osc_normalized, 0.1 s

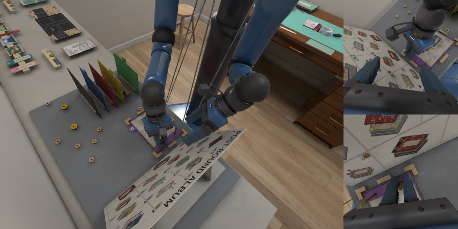R 451 185 50, 10 36 -93, 97 -25 0, 17. L 399 253 197, 56 -32 -77, -76 -56 -32, 94. Base. Camera 651 390 670, -43 -37 -82, -74 67 8

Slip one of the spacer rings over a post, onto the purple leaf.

[-0.002, -0.001, -0.014, 0.000, 0.000, 0.000, 0.83, 0.000, 0.000, 0.000, 0.000, 0.000, 0.000, -1.00, 0.000, 0.000, 0.000]
